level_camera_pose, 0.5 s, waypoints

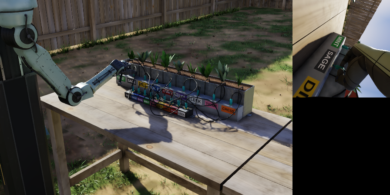R -93 651 2013, 75 35 56, -61 3 79, 0, tips 24 40 128, 25 66 131, 8 54 75, -14 52 67. Base. Camera 760, -1 38 92, 100 3 0
R477663753575535556439503579000t500500500i500500500m500500500r500500500 B500500500

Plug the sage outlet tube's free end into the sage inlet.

R477664753575535556439503579000t502514493i503486491
